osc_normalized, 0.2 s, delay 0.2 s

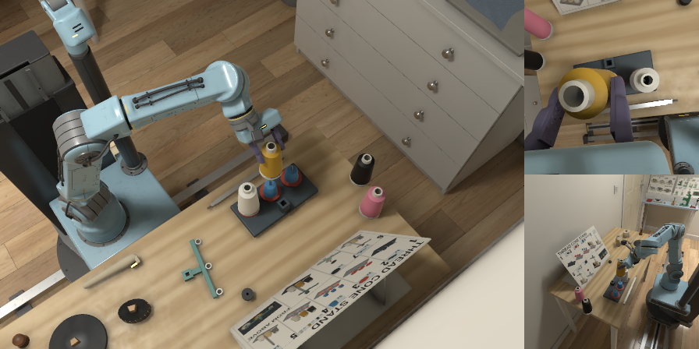R 390 382 231, 66 -1 -76, 0 -100 0, 47. Base. Camera 846 40 1228, -37 28 -88, 61 79 -1

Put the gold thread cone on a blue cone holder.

[0.001, -0.002, -0.072, 0.000, 0.000, 0.000, -0.06, 0.000, 0.000, 0.000]
